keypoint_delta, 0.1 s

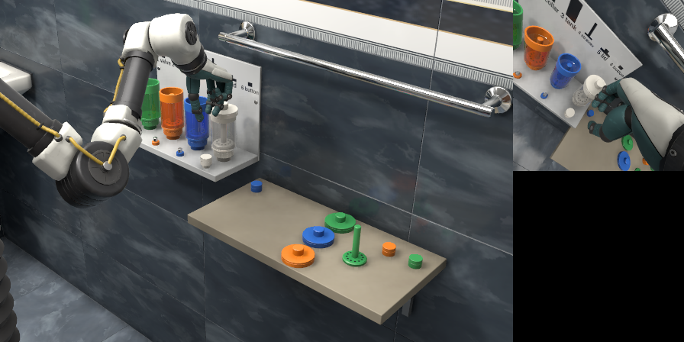R -97 554 1332, 1 100 1, 56 -2 83, 25, tips 15 27 124, 24 67 125, 6 67 125, -10 40 66, -21 39 59. Base. Camera 760, 1 46 89, 100 -2 0

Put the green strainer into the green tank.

R545513466498499505499500493t500500500i500500500m500501500r500500499l500500500 B500500500
